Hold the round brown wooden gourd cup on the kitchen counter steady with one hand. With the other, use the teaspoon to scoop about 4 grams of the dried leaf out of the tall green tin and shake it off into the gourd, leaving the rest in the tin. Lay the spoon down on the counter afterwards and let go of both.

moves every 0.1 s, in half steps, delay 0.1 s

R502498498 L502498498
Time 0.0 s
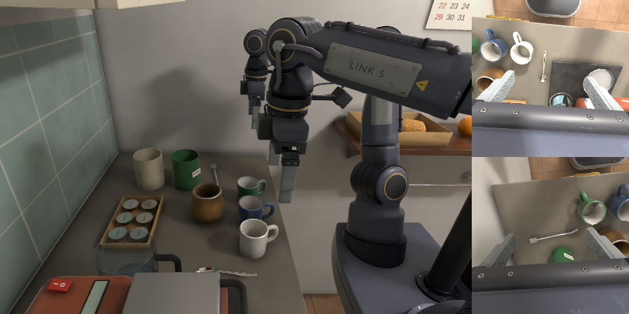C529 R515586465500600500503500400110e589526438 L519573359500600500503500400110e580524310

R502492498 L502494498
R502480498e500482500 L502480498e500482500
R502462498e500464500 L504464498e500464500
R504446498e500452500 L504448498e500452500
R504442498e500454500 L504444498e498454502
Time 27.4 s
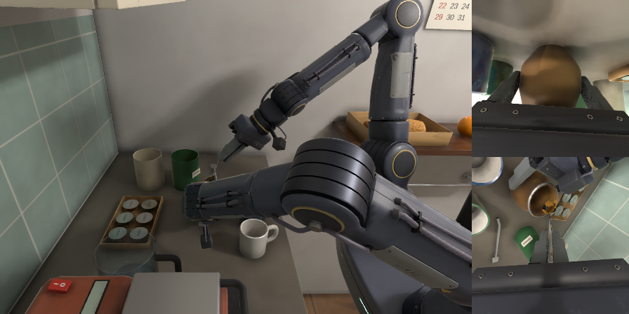C529 R491597419432573500440443444007e593510439 L482631413498565576400500497090e526549320

R504522498
R504472498
R504438498
R504448498
R502494498
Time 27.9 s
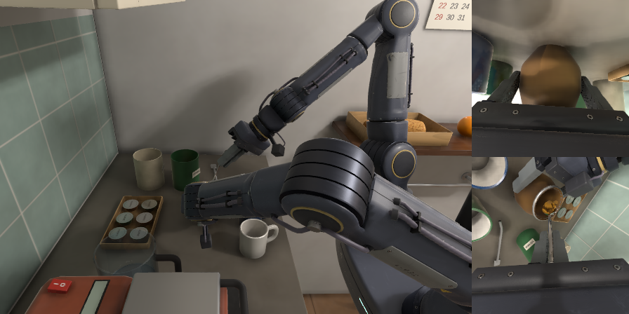C529 R491600420432573500439443445007e592510439 L482631413498565576400500497090e526549320

R500540498
R500562498
hold
R504490498
R506470497
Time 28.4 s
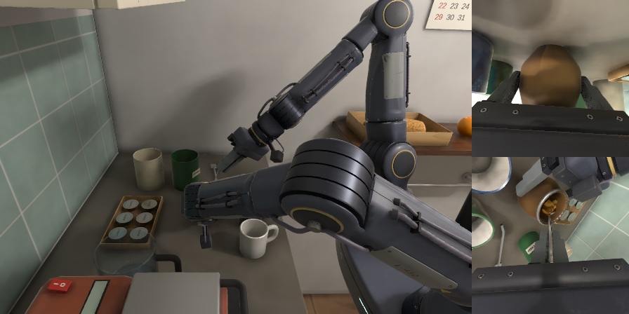C529 R491605419432573500439443444007e587510437 L482631413498565576400500497090e526549320

R504478498
R502494498500498500500
hold
R502498498
hold
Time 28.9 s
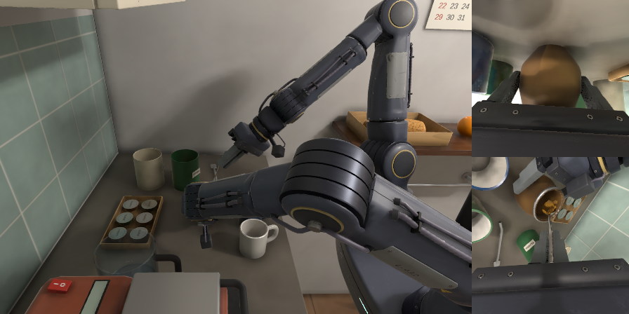C529 R491601419432573499440443444007e590510438 L482631413498565576400500497090e526549320

hold
hold
R504490500496508498500
R504480502492516495500
R506470503487524491500
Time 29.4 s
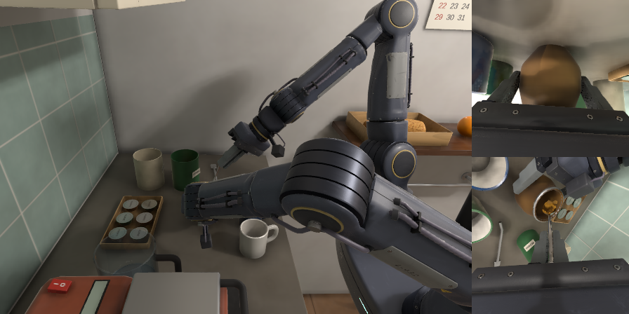C529 R491601419432573500438443446007e591510438 L482631413498565576400500497090e526549320

R508462505485528487500
R509462507483532485500
R503466510481534486500
R494476519481534488500
R486486527481534488500
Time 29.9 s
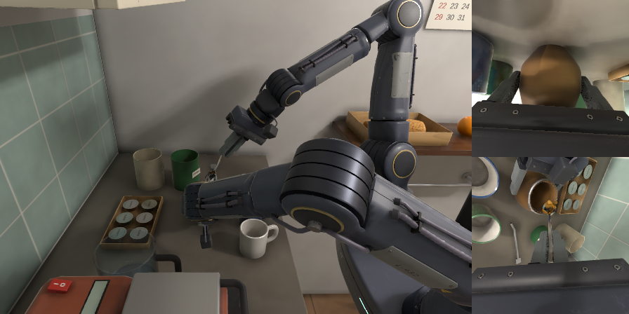C529 R493593421441580505422444472007e594510439 L482631413498565576400500497090e526549320

R482492530483534487500
R482492530481534488500
R483492532481534488500
R483492532483534487500
R481492532483536487500
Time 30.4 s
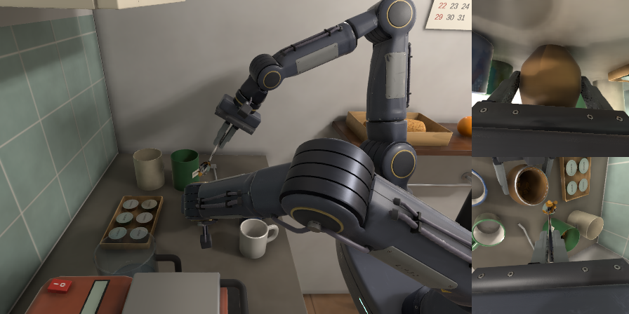C529 R489590428451587506413451503007e588510438 L482631413498565576400500497090e526549320

R480494530483534489500
R482492530481534490500
R483492532481534488500
R482492530481534488500
R480492530483534487500
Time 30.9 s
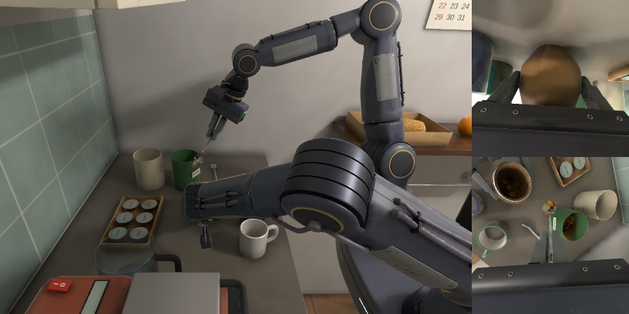C529 R483589438464593504415465540007e579511437 L482631413498565576400500497090e527549320

R480492530483534489500
R481492532481536488500
R482492530481534488500
R482492530481534488500
R480492528483534489500
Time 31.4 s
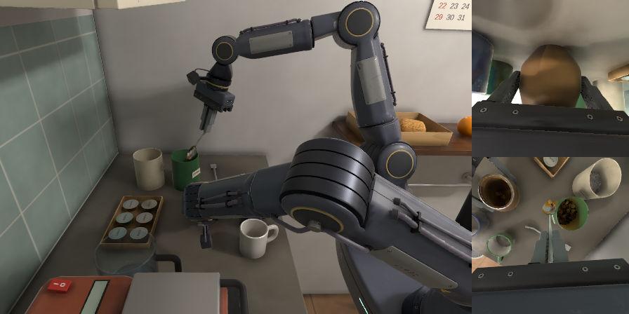C529 R478587446475597497430484569007e569514436 L482631413498565576400500497090e527549320

R481494532483532489500
R477502540491524487500
R474512548497518486500
R475532540506508481500
R480548528514502477500
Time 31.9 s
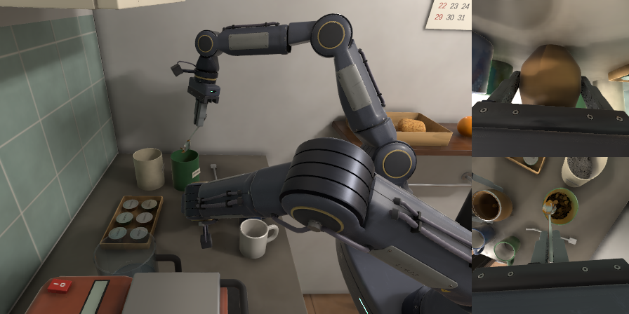C529 R472588456485598491448499585007e555521438 L482631413498565576400500497090e527549320

R485566509520500472500
R488572497520500470500
R493572493516500475500
R497562494513500483500
R500552496509500489500
